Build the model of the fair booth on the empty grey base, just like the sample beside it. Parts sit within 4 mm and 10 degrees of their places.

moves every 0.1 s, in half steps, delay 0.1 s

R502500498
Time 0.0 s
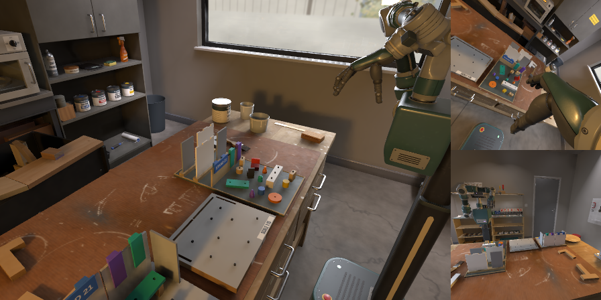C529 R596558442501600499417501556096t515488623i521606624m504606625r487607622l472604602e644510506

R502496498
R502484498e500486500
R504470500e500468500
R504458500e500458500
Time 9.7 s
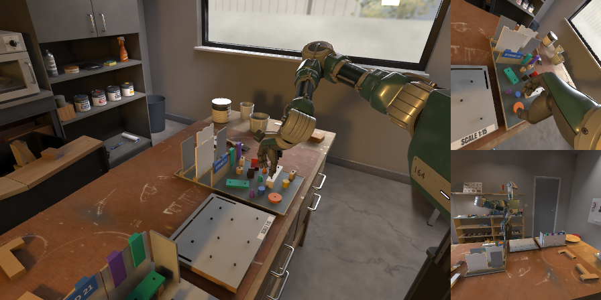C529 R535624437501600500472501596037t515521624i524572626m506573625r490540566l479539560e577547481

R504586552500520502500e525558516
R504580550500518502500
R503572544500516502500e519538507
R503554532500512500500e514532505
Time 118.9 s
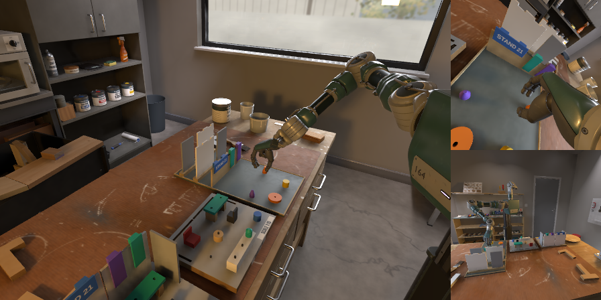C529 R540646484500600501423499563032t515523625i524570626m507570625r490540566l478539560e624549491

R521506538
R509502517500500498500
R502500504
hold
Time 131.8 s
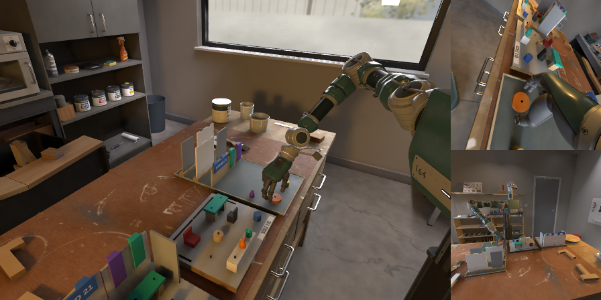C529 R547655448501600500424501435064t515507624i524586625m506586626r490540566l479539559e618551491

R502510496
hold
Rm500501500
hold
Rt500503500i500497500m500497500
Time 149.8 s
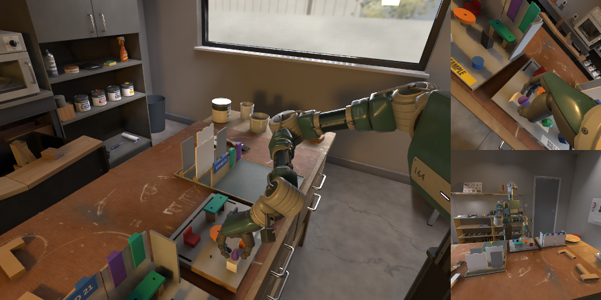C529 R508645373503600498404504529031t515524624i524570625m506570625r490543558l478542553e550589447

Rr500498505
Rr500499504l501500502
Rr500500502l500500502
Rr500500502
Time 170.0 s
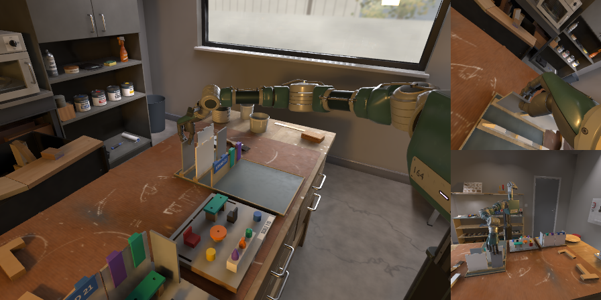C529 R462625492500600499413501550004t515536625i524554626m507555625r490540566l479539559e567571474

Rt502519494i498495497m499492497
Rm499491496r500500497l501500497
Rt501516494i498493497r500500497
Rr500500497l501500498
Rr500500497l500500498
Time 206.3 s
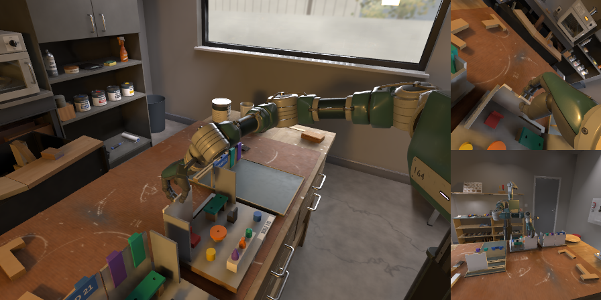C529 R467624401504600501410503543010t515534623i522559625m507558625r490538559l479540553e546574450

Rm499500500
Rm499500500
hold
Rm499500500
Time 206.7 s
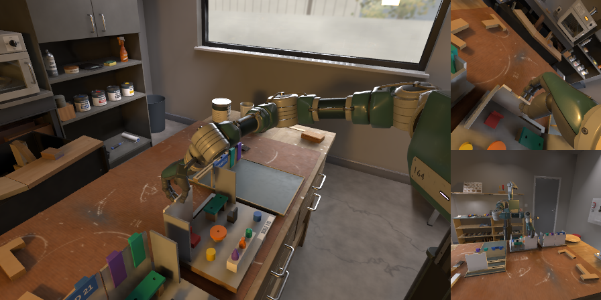C529 R467624401504600501410503543011t514534624i521559625m505559625r490538559l479540553e546574450

hold
Rm499500500
hold
hold
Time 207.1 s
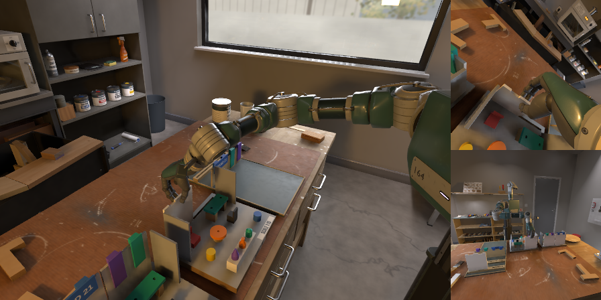C529 R467624401504600501410503543011t514534624i521559625m504559625r490538559l479540553e546574450

hold
hold
hold
Rt501495500i502506500m502507500r500501505l500499506
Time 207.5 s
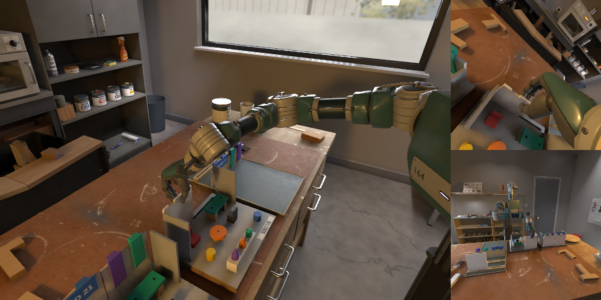C529 R467624401504600501410503543011t514534624i521559625m504559625r490538559l479540553e546574450

hold
hold
Rt500498500
Rr500501501l500500501
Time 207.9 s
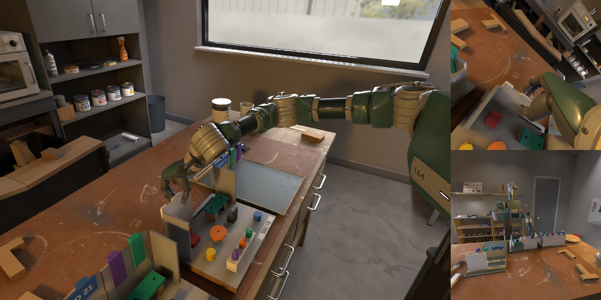C529 R467624401504600501410503543022t515529624i523565625m506566625r490539565l478539559e546574450

Rr500501501
Rr500501501
Rr500501501
R502492498
R502482498
R502472498
R504462498
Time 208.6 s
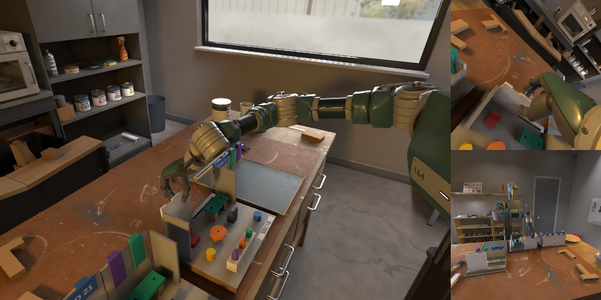C529 R467621401504600501410503543022t515529624i523565625m506566625r490540566l478539559e546573450

R504462498
R502468498
R502480498e498486502
R502490498
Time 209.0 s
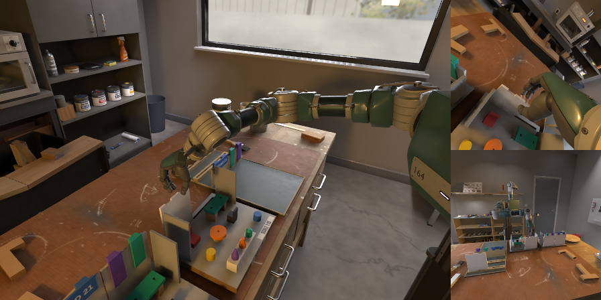C529 R467614401503600501410503543022t515529624i523565625m506566625r490540566l478539559e545570451

hold
hold
R510490505500490502500t500501500m500498500
R519482515500478502500t500503499
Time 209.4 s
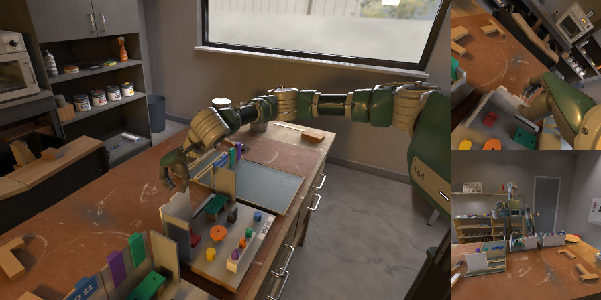C529 R467614401504600501409503542022t515529624i523565625m506566625r490540566l478539559e546570452

R533484532500464500500t501507499i500498500m500497499r500500498l501501499
R543490543500450500500t500499500i500501500m500499500r500500501l501500500
R548496550498440500500t500503499i500499500m500497499r500500499l500500499
R550498550498438500500t500497501m500501501r500500501l500500501
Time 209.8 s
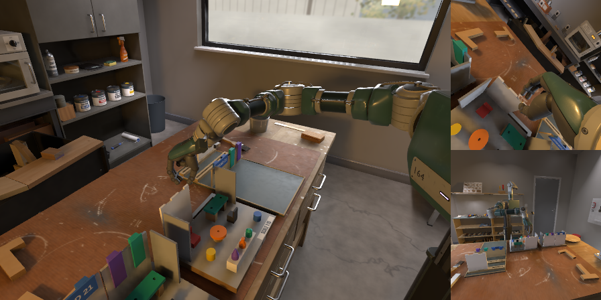C529 R474611409502600502401502513017t515532624i523565625m506563625r490540566l479539559e558568467

R550500550498436500500
R550504550498436498500
R548504550498438498500m500501500
R548504550498438500500
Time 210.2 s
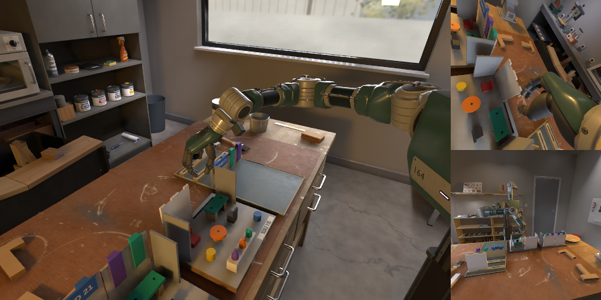C529 R485611420502600502406502466019t515530624i523564625m506564626r490540566l479539560e574566479

R550504552498436500500
R550504552498436500500
R548508550498438500500
R544512545498444500500e523494510
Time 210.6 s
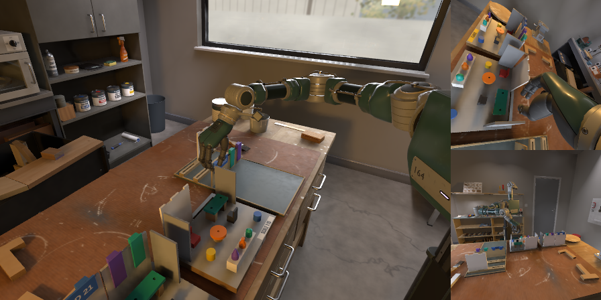C529 R495612431500600500431501428020t515530624i523564625m506564626r490540566l479539560e584565485

R532518530500458500500
R519518517500474500500
R510512505
hold
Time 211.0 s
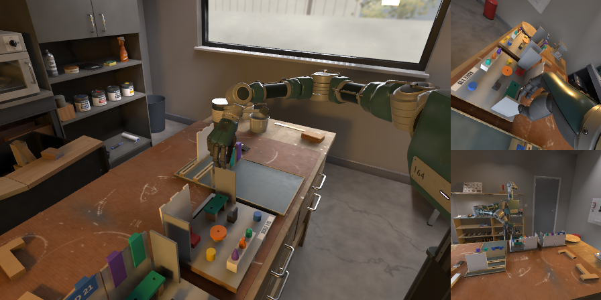C529 R501616438500600500453500412020t515530624i523564625m506564626r490540566l479539560e586565485

hold
hold
hold
R502514498500498500500
R502530498
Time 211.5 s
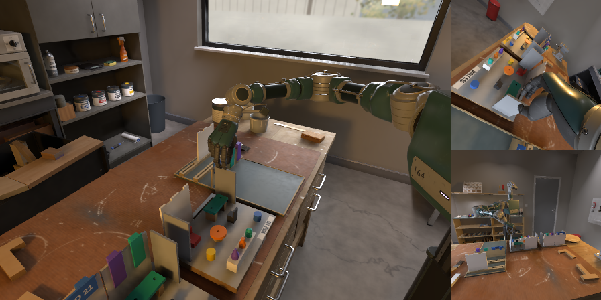C529 R501616438500600500453500412020t515530624i523564625m506564626r490540566l479539560e586565485

R502534498
R502530498
R504518498
hold
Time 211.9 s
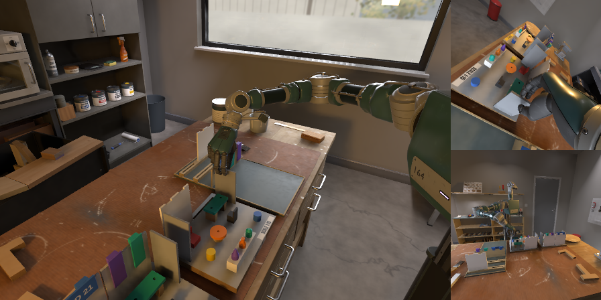C529 R501623438500600499454500411020t515530624i523564625m506564626r490540566l479539560e586567485

R504498498502500500500
hold
hold
Rt500503500i500499501m500497500
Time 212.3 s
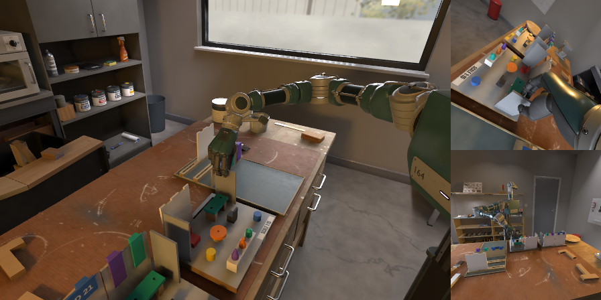C529 R501624438501600500454500411020t515530624i523564625m506564626r490540566l479539560e586567485

Rt500505500i500497501m500494500
Rt500505500i500496500
Rt500505500i500494500m500494500
Rt500505500i500494500m500494500
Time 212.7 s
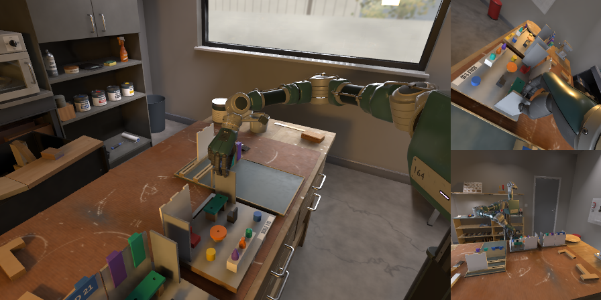C529 R501624438501600500454500411011t515534624i523561626m506559626r490540566l479539560e586567485

Rt500505500i500494500m500494500
Rt500503500i500494500m500497500
Rm500498499
Rt500507498i500498499m500496498r500500499l500500499
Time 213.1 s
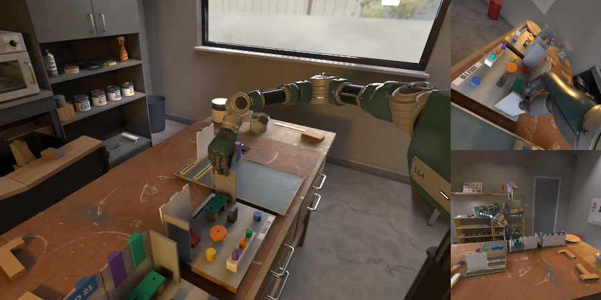C529 R501623438501600500454500411003t515536625i524555626m506555627r490540566l479539560e586567485

Rt501511496i499497498m500495497r500500497l501500497
R502500498
Rt501511496i499494498m499493497r500500497l501500497
Rr500500497l501500497
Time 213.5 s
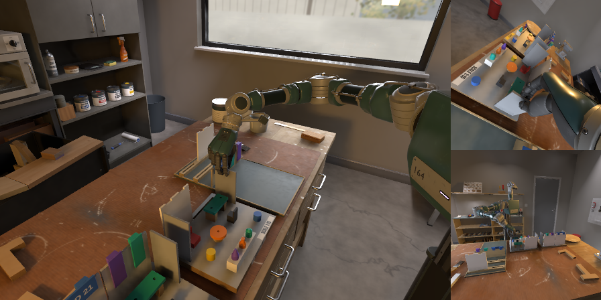C529 R501624438501600500454500411002t515538624i524555626m507554626r490540563l479539557e586567485

hold
Ri499495498r500500497l500500498
hold
R504498504t501511497r500501497l500500498
R507498508
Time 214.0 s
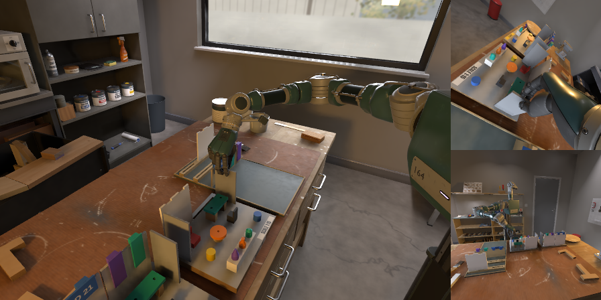C529 R501624438501600500454500411002t515537625i524554626m506554626r490540559l479539554e586567485

R509498509
R509500507r499501498l500501499
hold
hold
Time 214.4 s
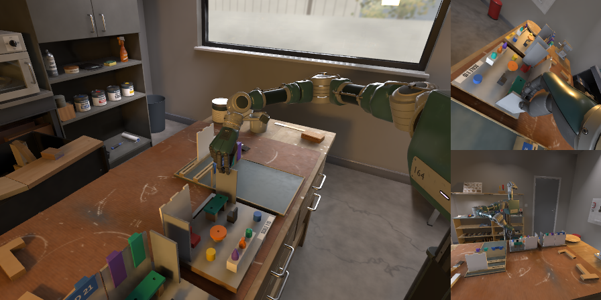C529 R502624440500600500454500411002t515537625i524554625m506553626r490541557l479540552e587566486

Rr500502499l500501499
hold
Rt500498499i500502500m500502500
hold
Rt501498499
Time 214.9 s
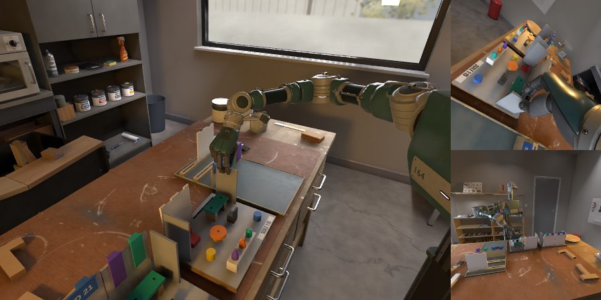C529 R502624440501600500454500411004t515536625i524555625m506555626r490543556l478541551e587566485

R502498498t501497500i500502500m501502500
Rt500495500
Rt499497500i500502500m499501500
Rt498499500i499502500m499500500
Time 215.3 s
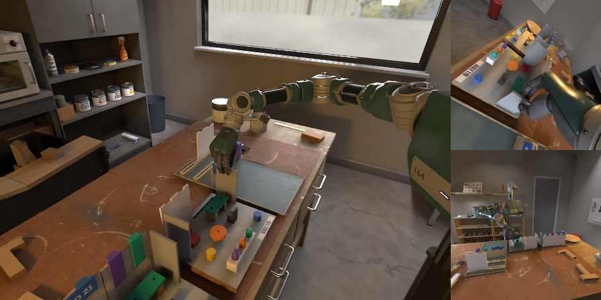C529 R502624440501600500454500411011t515531624i524558625m506557626r490543556l478541551e587566485

Rt499501500
Rm499500499
Rt500501500i499501500
hold
hold
Rt500496500i501506500m501509500r500497510l501498509
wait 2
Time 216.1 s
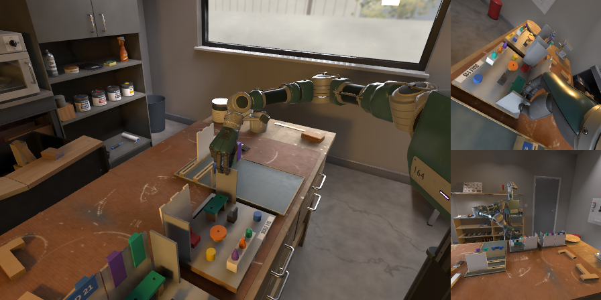C529 R502624440501600500454500411016t515531624i523562625m506561625r490541561l479539556e587566486

Rl500500502
hold
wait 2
R502496498
R502490498
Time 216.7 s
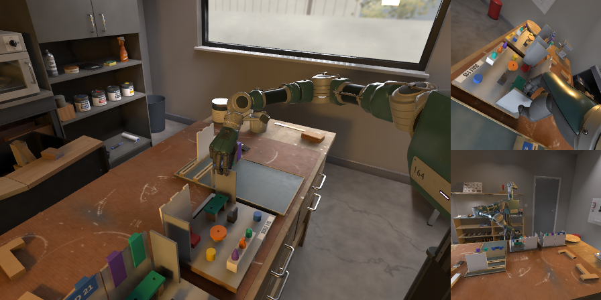C529 R502624440501600500454500411022t515528624i523565625m506566625r490540566l479539560e587566486

R502482498
R504472498
R504460498
R502460498
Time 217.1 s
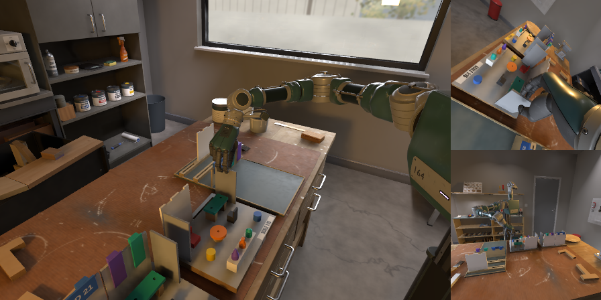C529 R502619440500600500454500411022t515528624i523565625m506566625r490540566l479539560e588565486

R502468496
R502482496
R502492498
hold
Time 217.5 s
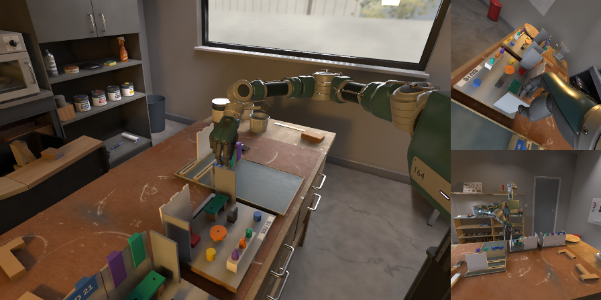C529 R502614440500600500454500411022t515528624i523565625m506566625r490540566l479539560e588564486

hold
R499498492t501502500i500499500
R497500486t501506499i500497499m500498499r500500499l500500499
R497508486t500501500i500499500m500500501r500500501l501500500
R497516488t500504499i500498500m500498500r500500499l500500499
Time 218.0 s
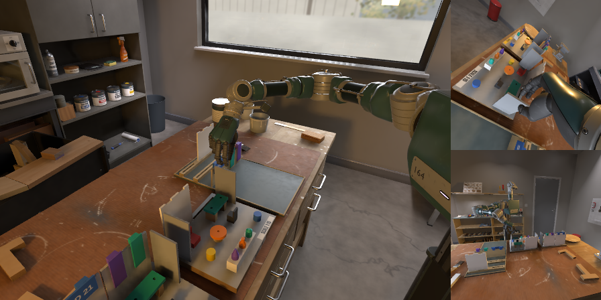C529 R501614439501600500454500411019t515530624i523564625m506565625r490540566l479539560e587564486

R499512492t500506498i500497499m500497499r500500497l501500497
R502504496t500498501i500501500m500499500r500500501l500500501
Rr500500502l500500501
Ri500502501r500500502
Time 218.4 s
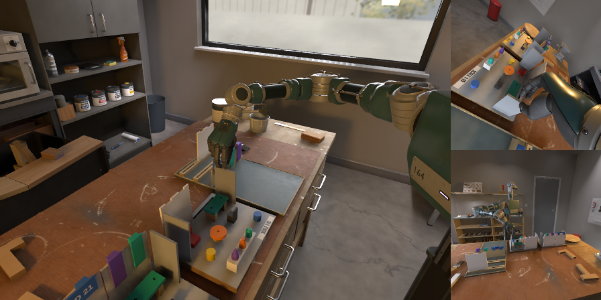C529 R501616438501600500454500411015t515533624i523563625m506563625r490540565l479539559e586565485

hold
hold
hold
R502514498
R500528498
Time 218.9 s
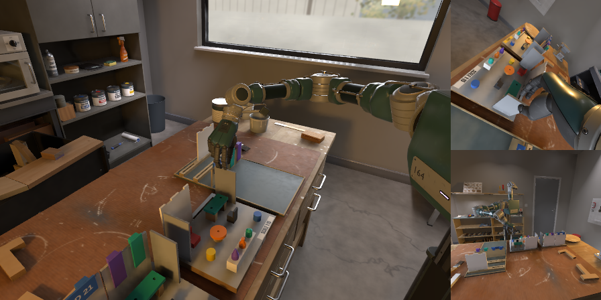C529 R501617438500600500454500411019t515530625i523564625m506564625r490540566l478539559e586566485

R500534498498500500500
R502530498
R504518498
hold
